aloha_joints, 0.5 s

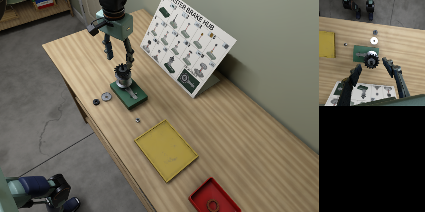R joints -7 40 19 77 -13 65 6, 583 191 1042, 0 1 -100, -36 93 1, 75. Torso joints 411. Base. Camera 317 -296 1573, 40 37 -84, 77 -64 8
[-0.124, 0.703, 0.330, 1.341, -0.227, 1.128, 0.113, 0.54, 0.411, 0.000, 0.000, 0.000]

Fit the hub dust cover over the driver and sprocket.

[-0.190, 0.615, 0.270, 1.671, -0.199, 0.885, 0.402, 0.44, 0.411, 0.000, 0.000, 0.000]
